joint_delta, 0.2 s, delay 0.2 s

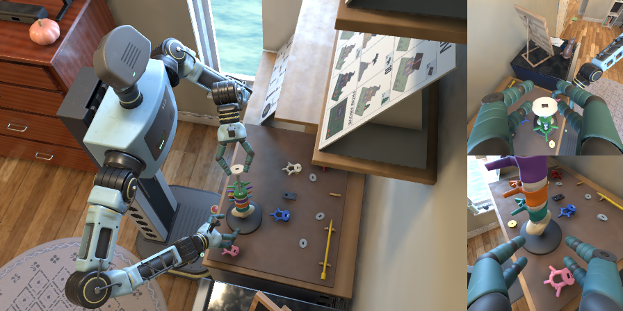R joints -3 84 -47 130 75 -10 61, 337 -171 878, 38 66 -64, 87 -50 0, 58, tips 19 -37 131, 19 37 131, -19 37 131, -19 -37 131. L joints 45 8 -39 131 51 -94 101, 375 -89 1175, 29 -74 -60, -93 -36 -1, 33, tips 19 25 131, 19 -25 131, -19 -27 131, -19 27 131. Torso joints 753. Base. Camera 589 -631 2257, -19 47 -87, 97 24 -8

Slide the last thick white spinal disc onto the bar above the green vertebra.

R500500500500500500500501i500500500r500500500 L493504496503495505498499t500500500i500500500m500528490r500473491 B500500500
